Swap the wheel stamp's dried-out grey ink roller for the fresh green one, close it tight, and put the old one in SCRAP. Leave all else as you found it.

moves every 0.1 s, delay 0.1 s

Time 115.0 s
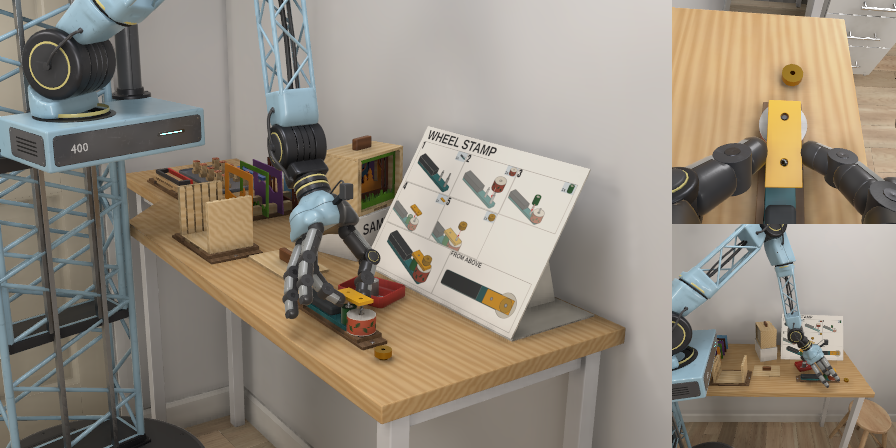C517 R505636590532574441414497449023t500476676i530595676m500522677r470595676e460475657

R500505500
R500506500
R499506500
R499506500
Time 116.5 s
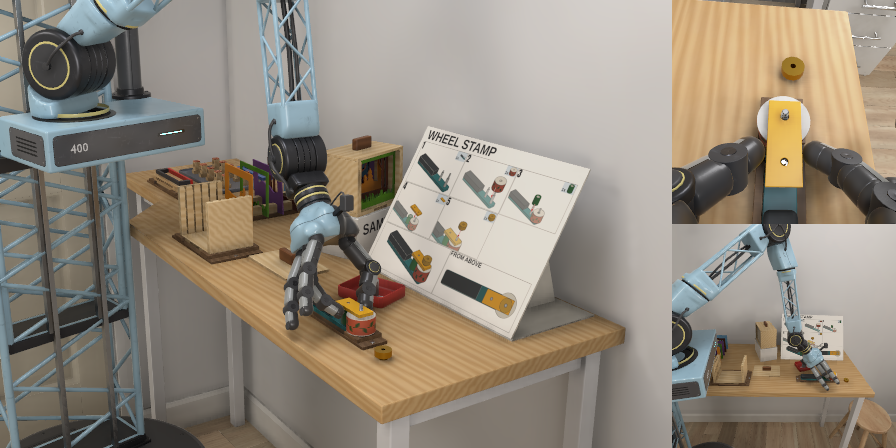C517 R505640589532574441414496449033t500471676i530595676m500527678r470595676e462479656

R500500501i500519489m500502500r500517491
Ri500518488m500501500r500519488
R500500500i500512491r500514490
Ri500510492r500511491
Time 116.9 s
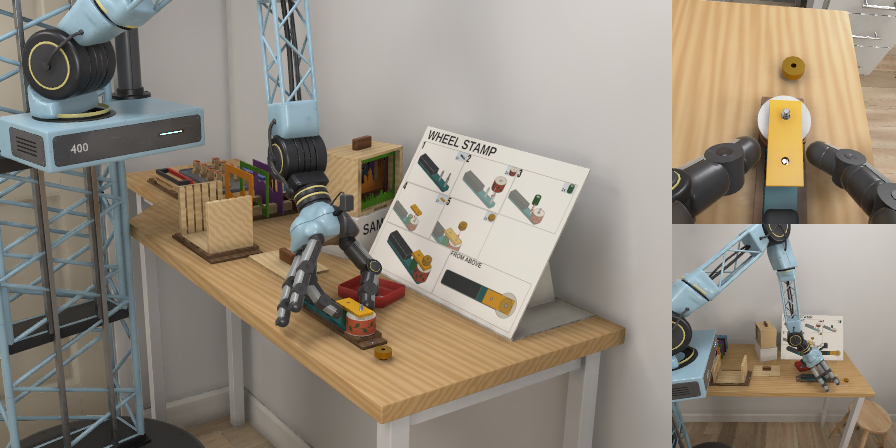C517 R505640590532574441414496449036t500469676i530616664m500529678r470615665e463479656

hold
Ri500504497r500503497
R500499500r500502498
R500491500
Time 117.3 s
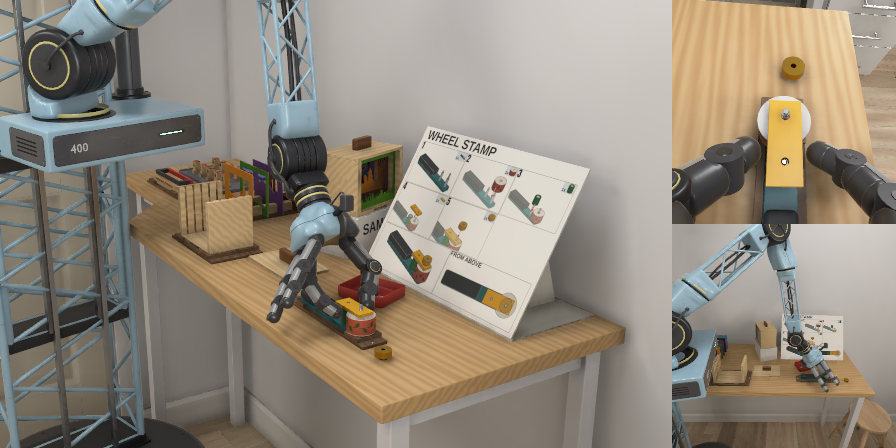C517 R505640590532574441414496449036t500469676i530624657m500529678r470623658e462479656

R500482500500499501500i500501499
R502478497499490509500
R505479494497480518500
R508481491496471524500
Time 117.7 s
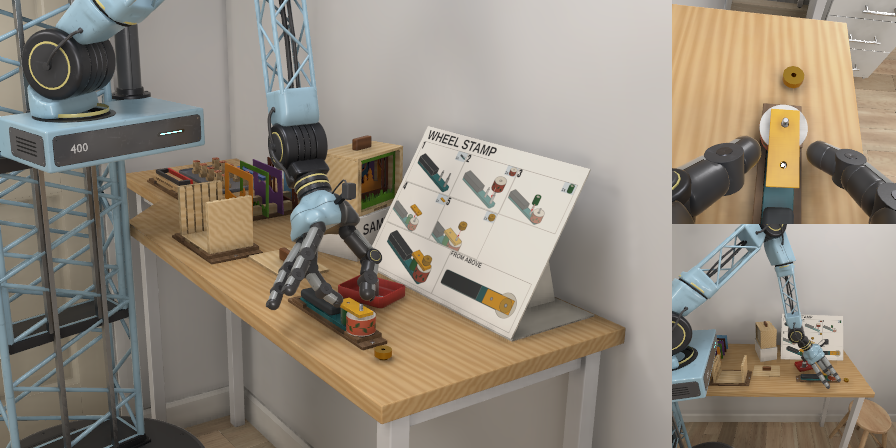C517 R505633589532576443421488440036t500469676i530623659m500529678r470624657e459472662

R510483490496465528500
R509486488496463529500
R508488488496461527500
R507491488497460526500
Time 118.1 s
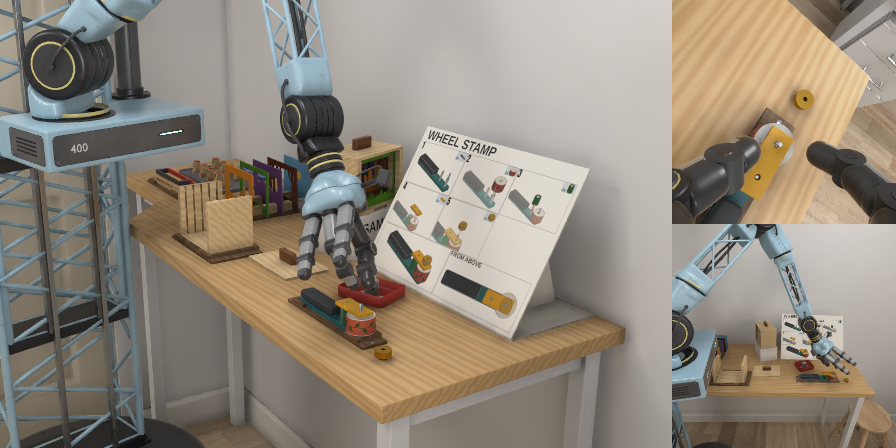C517 R510627585526584453473460412036t500469676i530623658m500529678r470624657e458470667

R507493487498460525500
R508496488499459522500
R507499488500459520500
R505500487501461518500
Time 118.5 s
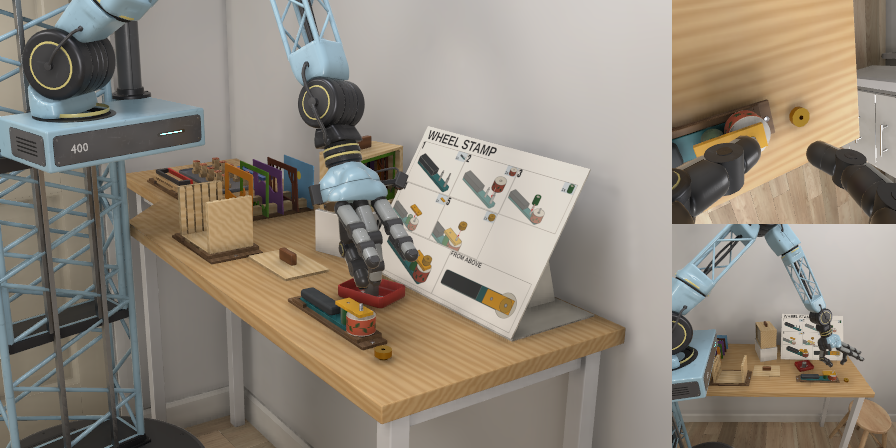C517 R513625580520591465544460420036t500469676i530623658m500529678r470624657e453469654

R505502489501464516500
R505503490501465514500
R505505489502464512500
R504507488503464511500
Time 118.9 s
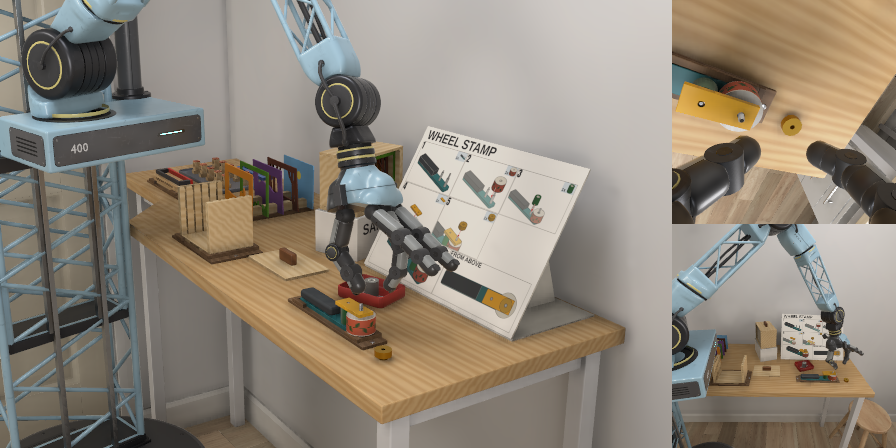C517 R515626575513596474588477458036t500469676i530623658m500529678r470624657e447472637

R504510488504462511500
R505512488504460511500
R504514487504459510500
R503517487505459508500
